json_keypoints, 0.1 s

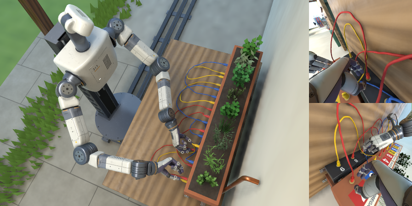R 756 -284 163, 93 -1 -37, -16 89 -42, 25, tips 15 27 124, 24 67 125, 6 67 125, -10 41 66, -21 39 60. L 725 -104 62, 90 18 -40, -7 96 27, 23, tips 16 -29 123, 24 -67 125, 6 -68 125, -10 -40 65, -21 -39 59. Base. Camera 863 -447 1422, -30 32 -90, 86 51 -10
{"right": {"points": [645.2, -282.5, 208.4, 760.0, -304.1, 173.0, 752.9, -264.0, 154.0], "thumb": [15.3, 26.9, 124.1], "index": [23.5, 66.7, 125.1], "middle": [6.0, 67.0, 125.1], "ring": [-10.2, 40.7, 65.6], "little": [-21.3, 38.7, 59.7]}, "left": {"points": [617.8, -125.6, 110.6, 723.7, -82.9, 67.9, 726.8, -124.1, 56.1], "thumb": [15.8, -29.2, 123.4], "index": [23.5, -66.6, 125.0], "middle": [6.1, -67.8, 124.8], "ring": [-10.0, -40.1, 65.3], "little": [-21.4, -39.0, 58.5]}, "base": [0.0, 0.0, 0.000]}

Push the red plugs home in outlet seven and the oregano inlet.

{"right": {"points": [642.1, -285.6, 201.6, 759.7, -305.7, 175.3, 752.8, -265.8, 153.8], "thumb": [15.3, 26.2, 124.6], "index": [23.6, 66.7, 124.9], "middle": [6.1, 67.4, 125.6], "ring": [-10.3, 40.8, 64.8], "little": [-21.8, 39.4, 59.0]}, "left": {"points": [614.8, -130.5, 102.0, 723.8, -90.6, 67.9, 726.4, -119.3, 56.6], "thumb": [15.8, -41.2, 120.4], "index": [22.5, -60.6, 123.0], "middle": [6.1, -62.8, 122.8], "ring": [-10.0, -41.0, 63.3], "little": [-21.4, -40.0, 56.5]}, "base": [0.1, 0.0, 0.000]}
